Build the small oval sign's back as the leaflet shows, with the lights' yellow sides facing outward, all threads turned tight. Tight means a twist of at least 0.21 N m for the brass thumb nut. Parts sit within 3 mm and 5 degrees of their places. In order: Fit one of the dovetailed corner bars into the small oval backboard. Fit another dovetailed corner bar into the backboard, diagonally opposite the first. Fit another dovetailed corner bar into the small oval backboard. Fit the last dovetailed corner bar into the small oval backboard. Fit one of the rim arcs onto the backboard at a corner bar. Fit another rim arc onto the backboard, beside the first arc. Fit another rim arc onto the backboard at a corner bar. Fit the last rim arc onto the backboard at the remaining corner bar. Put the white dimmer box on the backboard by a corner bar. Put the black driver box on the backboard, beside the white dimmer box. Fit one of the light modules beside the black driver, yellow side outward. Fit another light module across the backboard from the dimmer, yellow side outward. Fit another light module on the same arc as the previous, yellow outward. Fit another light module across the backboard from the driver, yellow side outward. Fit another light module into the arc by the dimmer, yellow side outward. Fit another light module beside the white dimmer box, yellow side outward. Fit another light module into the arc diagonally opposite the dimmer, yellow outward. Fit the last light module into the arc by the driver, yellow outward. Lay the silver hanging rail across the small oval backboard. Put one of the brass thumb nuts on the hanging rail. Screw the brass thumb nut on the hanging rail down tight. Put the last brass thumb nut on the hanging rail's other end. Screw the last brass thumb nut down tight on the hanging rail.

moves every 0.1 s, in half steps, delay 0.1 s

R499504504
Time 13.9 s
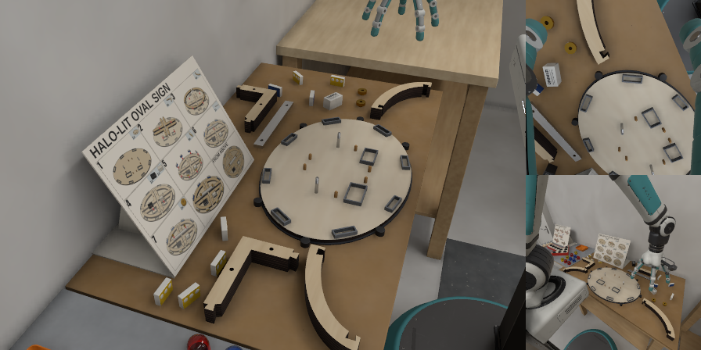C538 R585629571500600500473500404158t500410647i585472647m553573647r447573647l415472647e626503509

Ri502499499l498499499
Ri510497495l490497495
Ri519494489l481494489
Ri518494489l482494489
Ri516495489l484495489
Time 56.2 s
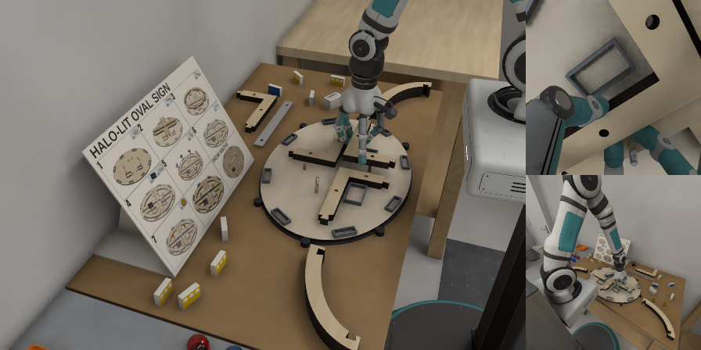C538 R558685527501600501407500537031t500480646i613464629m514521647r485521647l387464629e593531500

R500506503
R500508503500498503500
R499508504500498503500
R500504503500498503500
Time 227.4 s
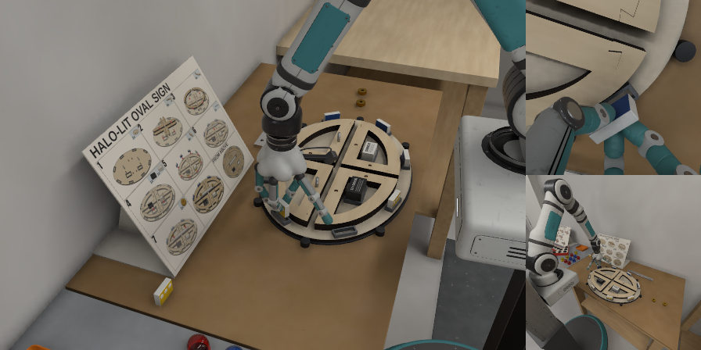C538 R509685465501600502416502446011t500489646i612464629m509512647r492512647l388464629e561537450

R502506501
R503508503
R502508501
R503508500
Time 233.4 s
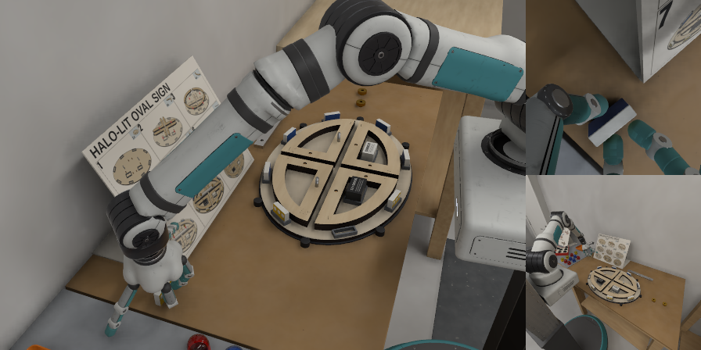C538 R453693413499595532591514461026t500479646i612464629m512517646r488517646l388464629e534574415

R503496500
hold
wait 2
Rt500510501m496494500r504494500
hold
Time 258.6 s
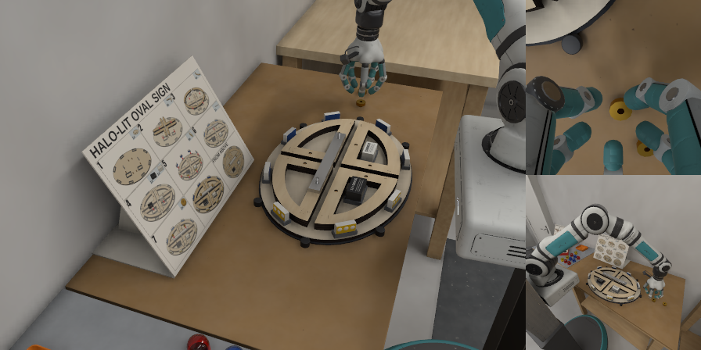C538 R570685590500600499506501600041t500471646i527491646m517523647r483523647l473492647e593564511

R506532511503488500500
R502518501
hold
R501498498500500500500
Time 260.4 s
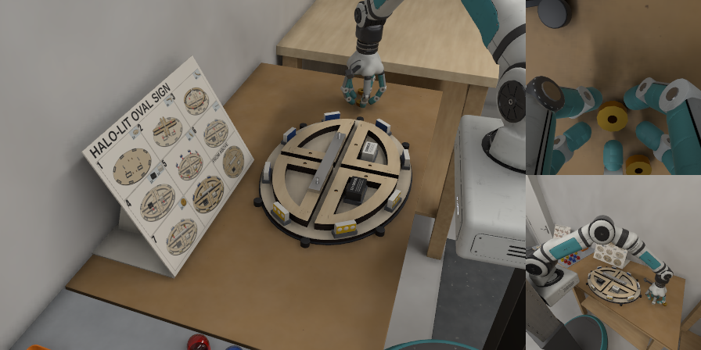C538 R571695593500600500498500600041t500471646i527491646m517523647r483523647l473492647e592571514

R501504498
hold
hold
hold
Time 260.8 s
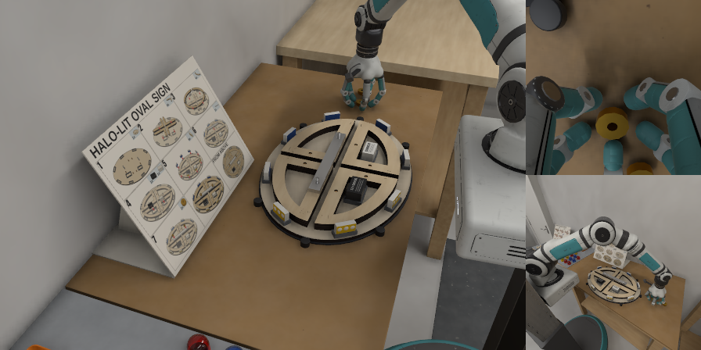C538 R571697593500600500499500600041t500471646i527491646m517523647r483523647l473492647e592571514

Rt500503500i497501500m497497500r502497500l504501500
Rt500505500i496502500m496496500r503496500l505501500
Ri496502500m496496500r503496500l505501500
Rt500505500i495502500m496495500r503496500l505502500
Rt500504500i495501500m497495500r503496500l505502500
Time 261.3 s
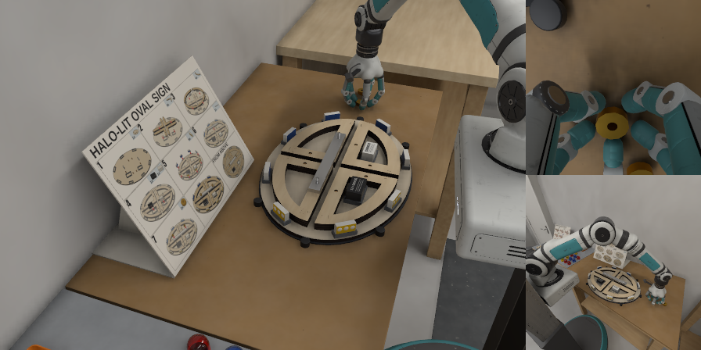C538 R571697593500600500499500600031t500476646i523493647m513519647r486519647l478493647e592571514

Rt500504500i495501500m497495500r503496500l505502500
Rt500505500i495501500m496495499r503495500l506502500
Rt500499500i495502500m499499499r503495500l501500499
Rt500499500i499500500r504495500
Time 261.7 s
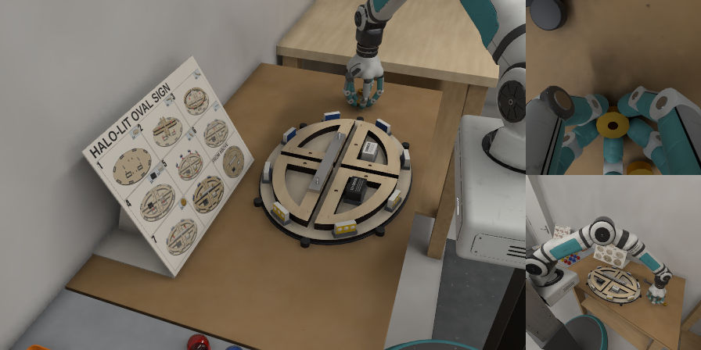C538 R571696593500600501499499600024t500479647i519494647m512516648r489515648l480494648e592571514

Rt500505498i494502497m495493496r504495497l508502496
Rt500510496i489504493m491488493r507491493l514505493
Rt500513494i484506490m489485491r510487490l518506491
hold
hold
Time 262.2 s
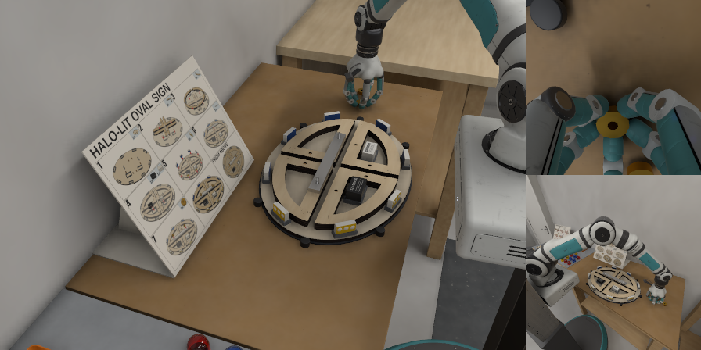C538 R571696593500600500499500600021t500480647i518494646m511515647r490514647l482494647e592571514

hold
Ri485504492
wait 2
R501476496500492500500
R499452492500480500500
R494430479500462500500
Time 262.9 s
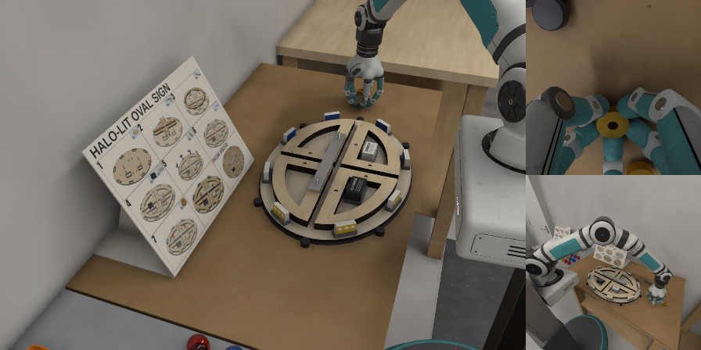C538 R571693592500600500494500600021t500480647i518494646m511515647r490514647l482494647e592568513

R487422463500446500500
R477430441500432500500
R470450421500420500500m489485490r509488492l517506491
R467474410498414499500
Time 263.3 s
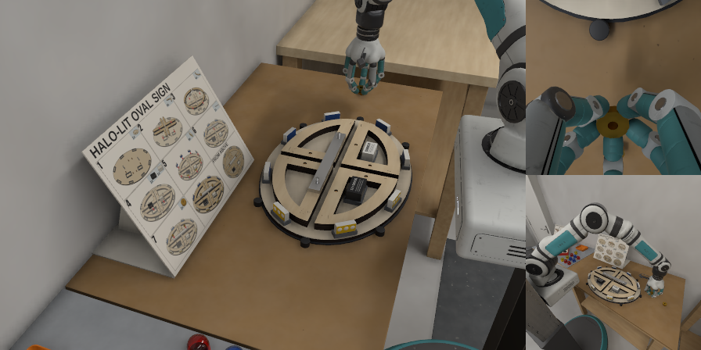C538 R567679583500600501453499588021t500480647i518494646m511515647r490514647l482494647e591553503

R467488410498412499500
R467496413500412500500
R470498416500410500500
R471498417498408499500
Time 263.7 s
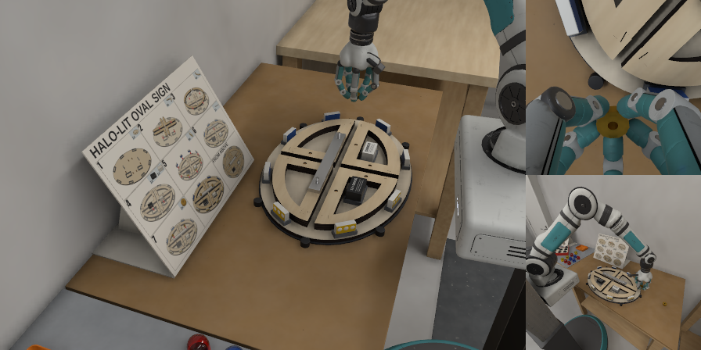C538 R560677564500600501409499541021t500480647i518494646m511515647r490514647l482494647e588544493

R470498418498408499500
R470498421500408500500
R470498421499408502500
R472496420497408500500
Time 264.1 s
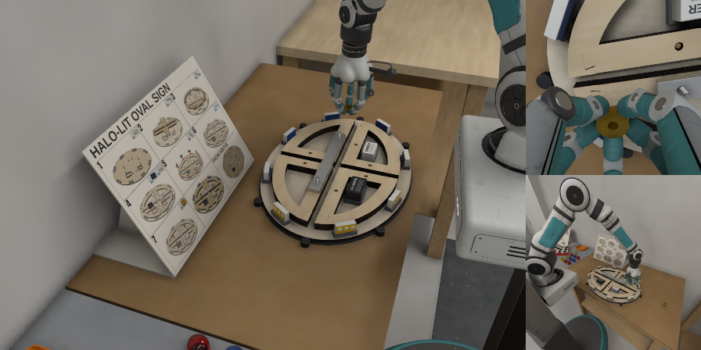C538 R553677547500600501404500473021t500480647i518494646m511515647r490514647l482494647e586539485

R472498420498408499500i486504492r509489492l517507490
R472498420500408500500
R472498420500408500500
R470498418499410502500
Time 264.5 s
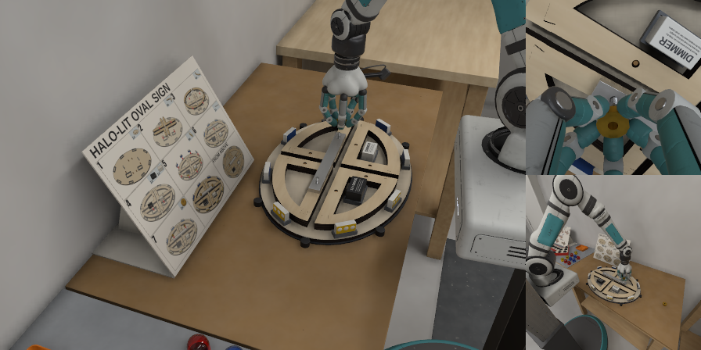C538 R547677530500600500443500418021t500480647i518494646m511515647r490514647l482495647e583534476

R469498417499410502500
R470498413498410499500
R467498410498414499500
R465498409499418502500
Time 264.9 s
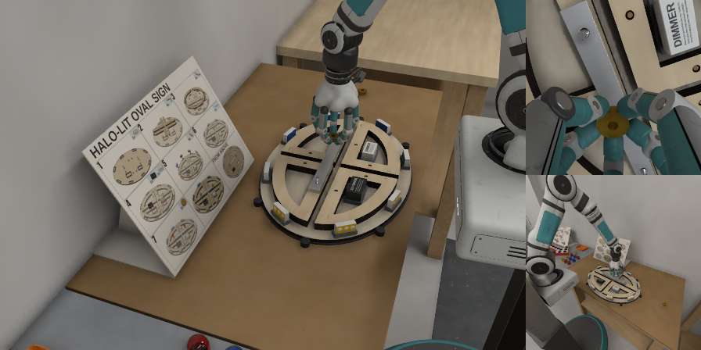C538 R540677512501600500507500400021t500480647i518494646m511515647r490514647l482495647e580531468

R467500410499424502500
R471504417499438502500
R475508428497452500500
R482514447497468500500
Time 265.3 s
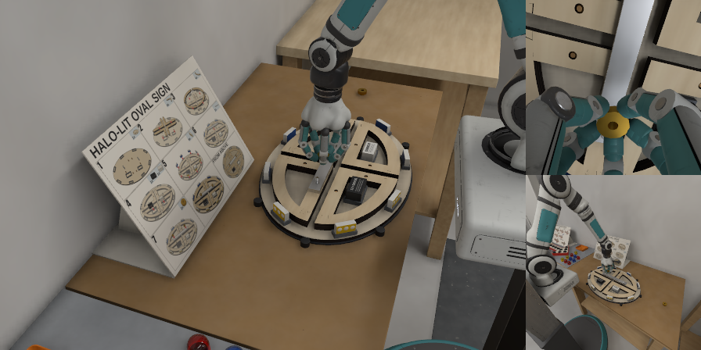C538 R532678493501600500556500417021t500480647i518494646m511515647r490514647l482495647e577530460

R489518467499480502500i486504493m488485489r508489493l518506490
R496512483
hold
hold
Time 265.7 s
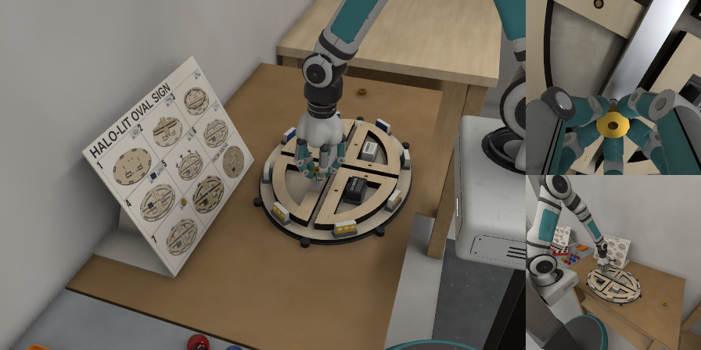C538 R530681486501600500566500425021t500480647i518494647m511515647r490514647l482494647e575531459

hold
R502498501500500500500
hold
R502498501
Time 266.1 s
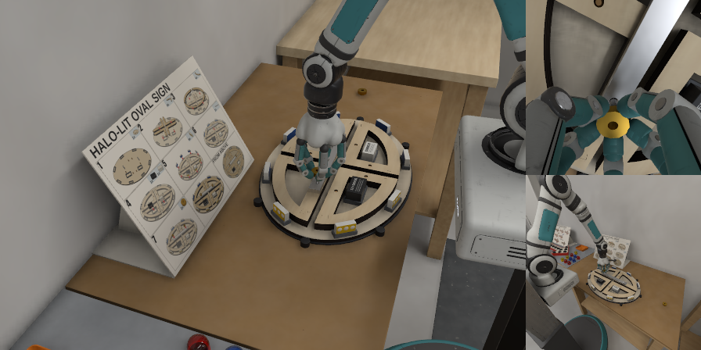C538 R530681487501600500566499425021t500480647i518494647m511515647r490514647l482494647e575531459

R503500503
R503504503501500498500t500512494i486505493r507490494
R502506501
R500508500
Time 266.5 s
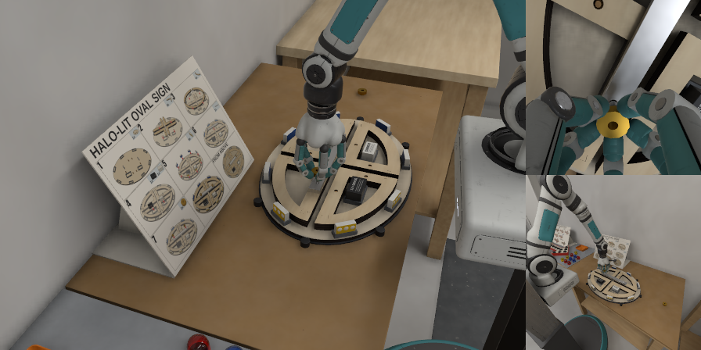C538 R530682487501600500566499425021t500481647i518494647m511515647r490514647l482494647e574532460

R503508500
R503508500
R503510500
R503510500
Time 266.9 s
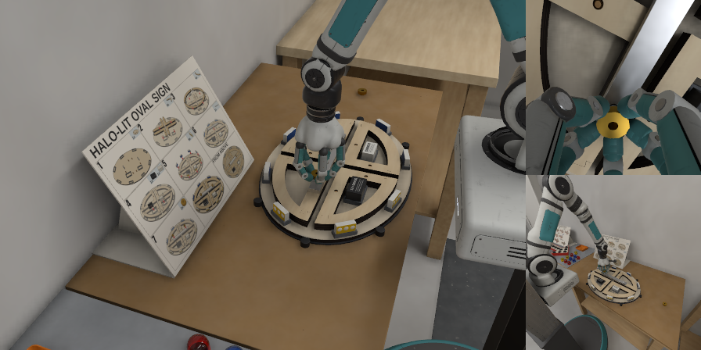C538 R530684487501600500566499425021t500481646i518495647m510515647r489514647l482494647e572533461

R503508500
R502506501
hold
hold
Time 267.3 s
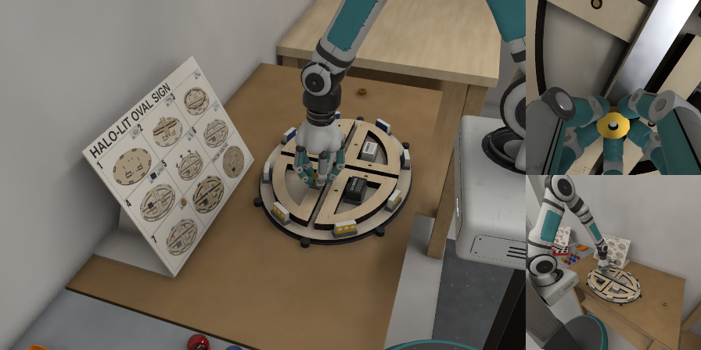C538 R530685487501600500566499425021t500481646i518495647m510516647r490514647l482495647e571533461

R502502501500516500500i486503493m488483489r508490493l518506489
R502502501500534500500
R502502501500556500500
R503502500500576500500
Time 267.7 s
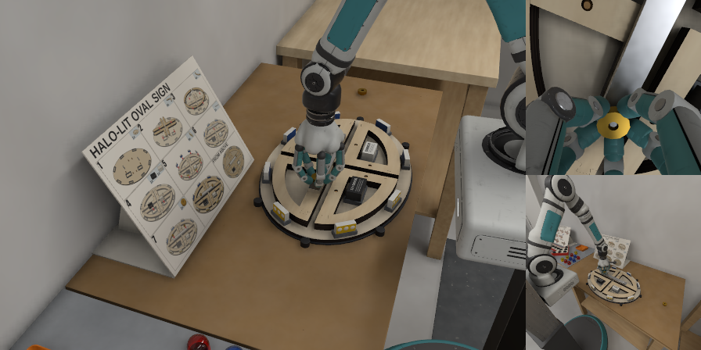C538 R530685487502600500552499415021t500481646i518494647m511515647r490515647l482495646e571534461

R503502500500592500500
R503502500500604500500
R504502501500608500500
R506502500500608500500
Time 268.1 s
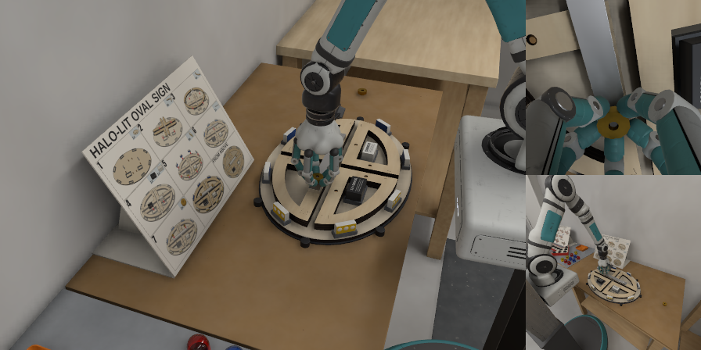C538 R530685487501600499486499401021t500481646i518494647m511515647r490515647l482495646e571534462

R504502498500608500500i487505493m487484488r507490494l518505490
R504502498500608500500
R504502498500608500500
R504502498500610500500
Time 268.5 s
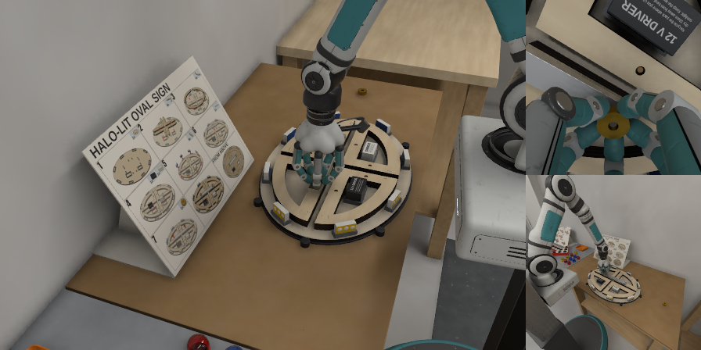C538 R530685487500600499419500441021t500481646i518494647m511515647r490515647l482495647e571533462

R505502497500608500500
R504502495500606500500
R504502495500604500500
R503502497500604500500
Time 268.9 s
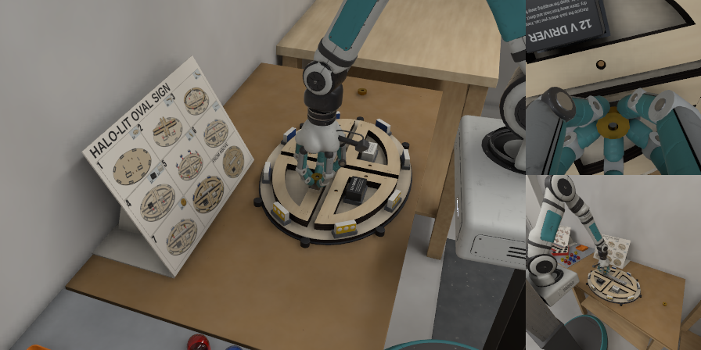C538 R530685487499600500401499516021t500481646i518495647m510515647r490514647l482494647e572533462

R503502497499604502500
R503502497499604502500
R503502497500604500500
R501502496500604500500
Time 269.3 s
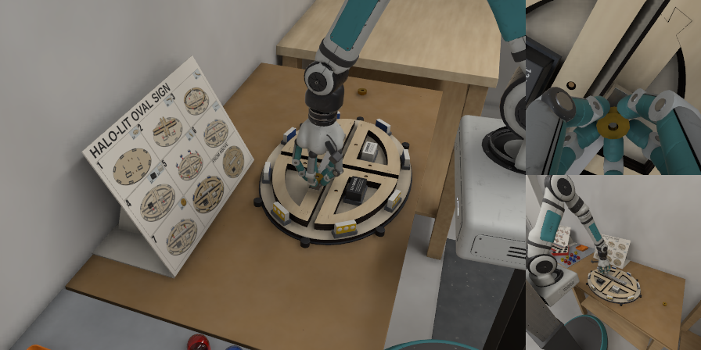C538 R530685487499600500440499580021t500481646i518495647m510516647r490515647l482495647e572533461

R501502496500604500500
R500502497499604502500m488482488r508489493l519507489
R500502497499602502500
R500502497500602500500
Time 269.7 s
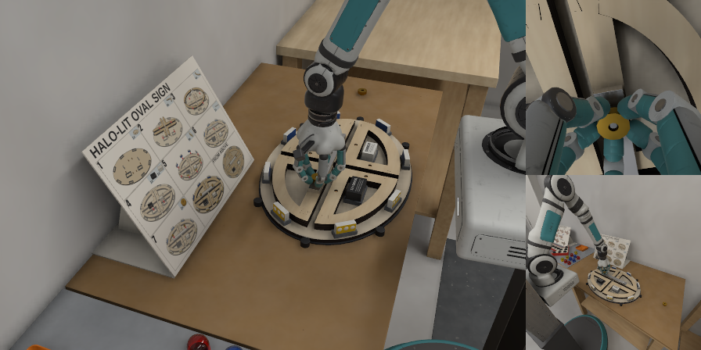C538 R530685487499600501512499599021t500482646i518495647m511516647r490515647l482495647e572533461

R500502497500604500500
R500502500499604502500
R500502500499604502500
R500502500500604500500
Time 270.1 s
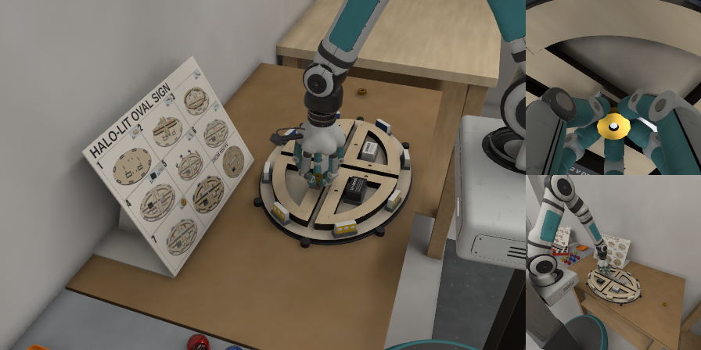C538 R530686487500600501577499564021t500482646i518495647m511516647r490515647l482496647e571533461

R500502500500604500500
R500502500500606500500
R500502500500602500500
R500502500500568500500
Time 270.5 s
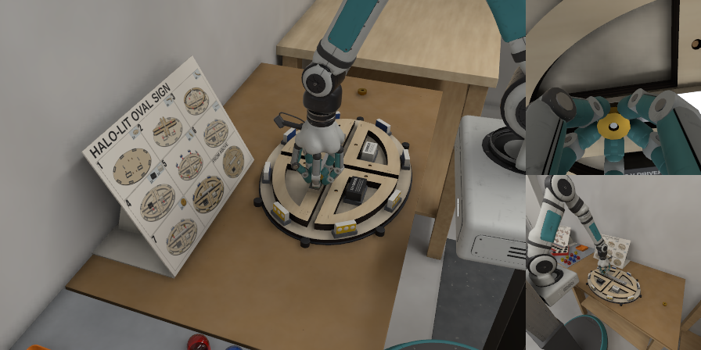C538 R530686487501600501600499492021t500482646i518495647m511516647r490515647l482496647e571534461

R500502500500528500500
hold
hold
R502498501t501511494i488504493m486483487r507489493l519505489
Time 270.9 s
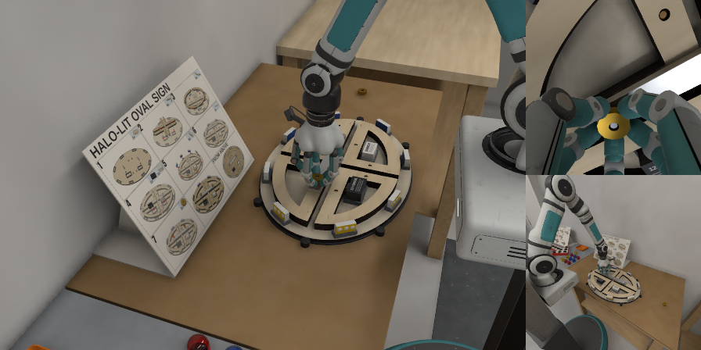C538 R530686487502600501596499472021t500482646i518495647m511516647r490515647l482496647e571534461

hold
hold
hold
R500500500t501510495i489504495m488484489r506490495l517505491
R500502500502498501500t500504498i495502498m494492496r503495498l508503497
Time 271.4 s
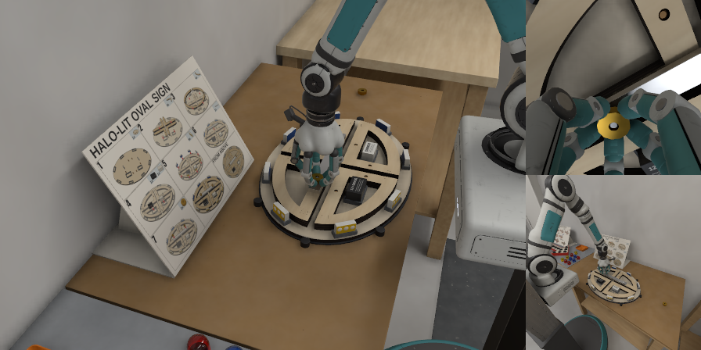C538 R530686487502600501596499472021t500481646i518495647m510516647r490515647l482495647e571534461

R502502501502494501500t500499500i500499500m500499500r500501500l499500500
R502502501499482502500m500501500
R501502498499448502500t500499500i501499500r500500499
R501502498500414500500m500500499r500500499l500500499
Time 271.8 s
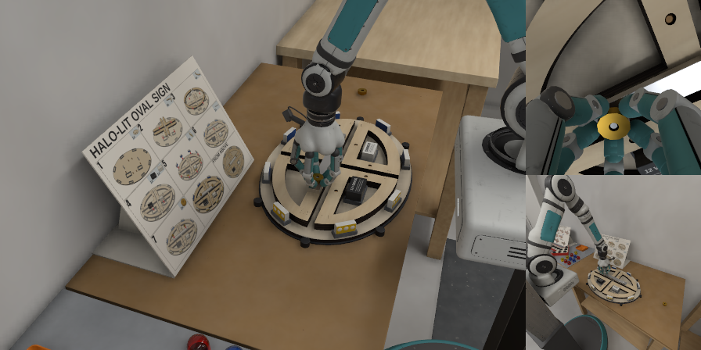C538 R530686487500600501600500490025t500480646i520495647m511518648r489516647l480495647e571534461

R501500498500398500500t500498499i501499499m501501499r499501499l498499499
R503498500500396500500t500495500i504498499m504504499r497505500l495498500
R503496500500396500500t500495500i504498499m505504499r497506499
R503498500500394500500i503498500r498504500
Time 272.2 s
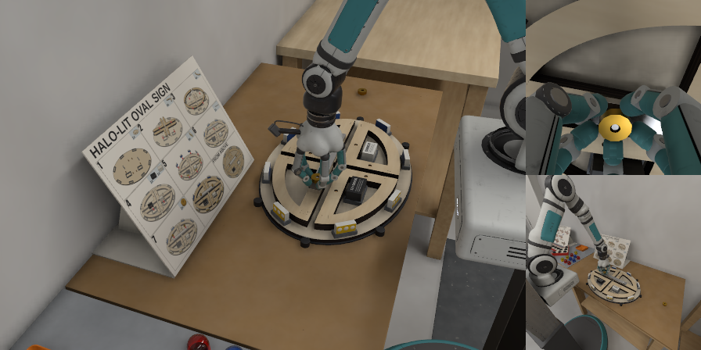C538 R530686487500600501578499562033t500476646i523493646m514521646r486520647l477493646e571533461

R503498500498394499500m501500500r499501500
R503498500498396499500
R502498501499396502500l500499500
R503498500500394500500
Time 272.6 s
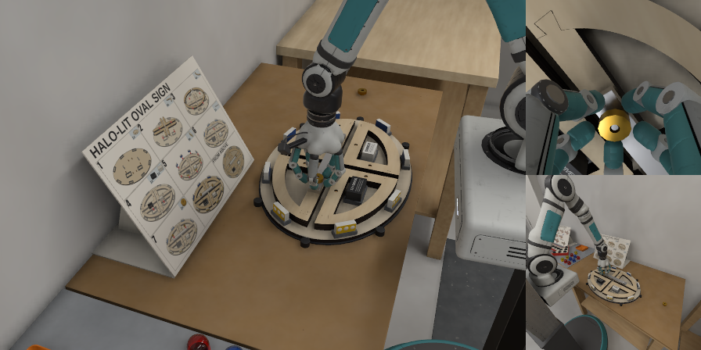C538 R530686487500600500512500599035t500474646i524492646m515521646r485521647l476493647e571533461

R503498500500394500500
R502498501498396499500
R503498503500396500500
R503498500500396500500
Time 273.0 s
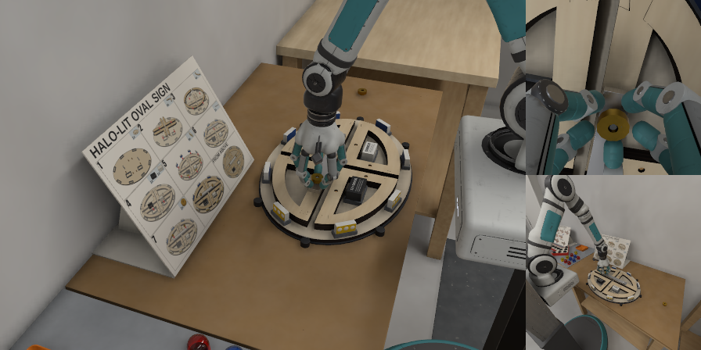C538 R530686487500600500438500579035t500474646i524492646m515521646r485521647l476492647e572533461

R503498500500396500500
R500498500500394500500
R502500501500394500500
R503500500500396500500
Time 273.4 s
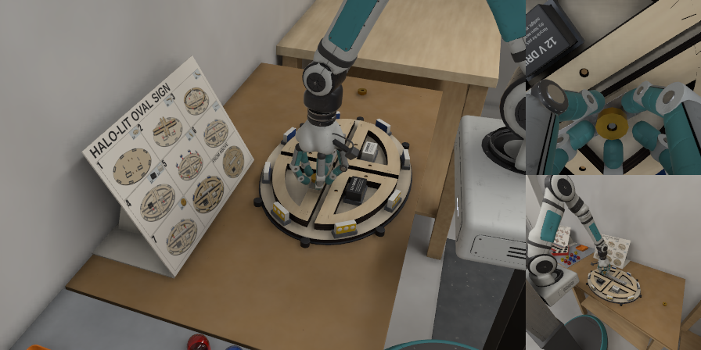C538 R530686487500600500401500512035t500474646i524492646m515521646r485521647l476492647e571533461

R503498500500396500500
R503498500500394500500
R503498500500394500500
R503498500500396500500
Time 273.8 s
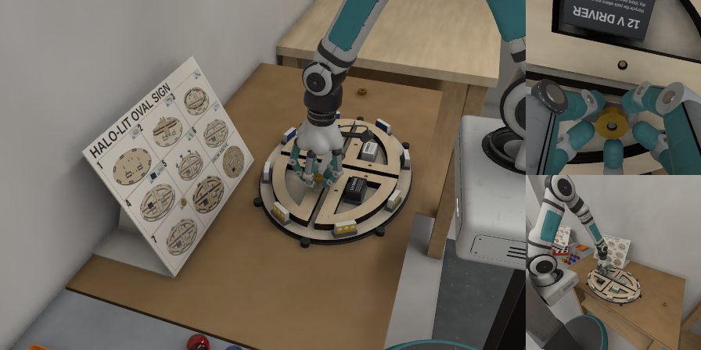C538 R530686487500600500421500438035t500474646i524492646m515521646r485521647l476492647e571533461

R503498500500396500500
R503498500502394501500
R503498500502394501500
R503498500500396500500
